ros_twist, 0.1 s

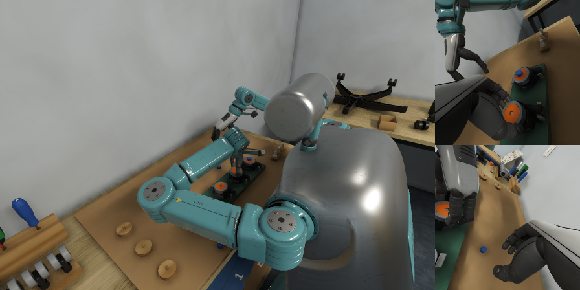R 566 -148 120, 0 0 -100, 53 85 0, 36, tips 15 21 124, 21 72 126, 4 72 126. L 443 -51 87, 0 0 -100, -62 78 0, 44, tips 15 -16 124, 21 -75 126, 4 -74 125. Base. Camera 79 534 630, 52 -67 -53, -81 -59 -4

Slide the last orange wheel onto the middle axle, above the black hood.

right_twist: {linear: {x: 0.000, y: 0.000, z: 0.000}, angular: {x: 0.00, y: 0.00, z: 0.00}}
right_gripper: {position: 0.036}
right_thumb: {thumb_x: 0.000, thumb_y: 0.000, thumb_z: 0.000}
right_index: {index_x: 0.000, index_y: 0.000, index_z: 0.000}
right_middle: {middle_x: 0.000, middle_y: 0.000, middle_z: 0.000}
left_twist: {linear: {x: 0.000, y: 0.000, z: -0.025}, angular: {x: 0.00, y: 0.00, z: 0.00}}
left_gripper: {position: 0.029}
left_thumb: {thumb_x: 0.000, thumb_y: 0.000, thumb_z: 0.000}
left_index: {index_x: 0.000, index_y: 0.000, index_z: 0.000}
left_middle: {middle_x: 0.000, middle_y: 0.000, middle_z: 0.000}
cmd_vel: {linear: {x: 0.000, y: 0.000}, angular: {z: 0.00}}
